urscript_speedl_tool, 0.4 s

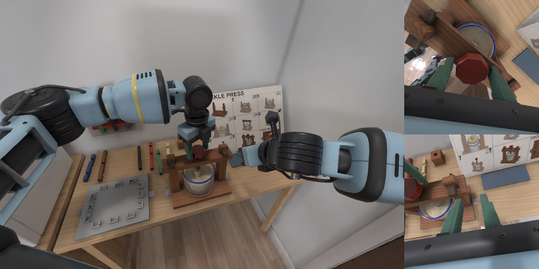R 136 363 350, -20 70 69, 96 0 27, 30. L -15 390 384, 0 100 0, 73 0 68, 60. Base. Camera 593, 0 64 77, 100 0 0

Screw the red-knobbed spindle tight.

speedl(in_tool([0.000, 0.000, 0.000, 0.00, 0.00, 0.00]), a=5) # right
rq_move(186) # right
speedl(in_tool([0.001, 0.000, 0.002, 0.00, 0.01, -2.10]), a=5) # left
rq_move(116) # left
set_base([0.000, 0.000, 0.000])
